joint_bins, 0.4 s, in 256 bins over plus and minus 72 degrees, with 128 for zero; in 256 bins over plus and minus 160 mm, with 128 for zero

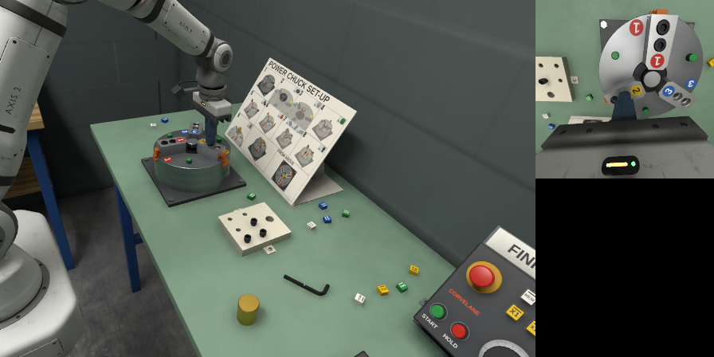R joints -17 27 98 0 55 -165, 576 156 998, 0 0 -100, -3 100 0, 0. Torso joints 493. Base. Camera 146 -556 1474, 55 60 -58, 79 -61 12

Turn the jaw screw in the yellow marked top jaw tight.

128 129 128 128 127 177 0 128 128 128 128
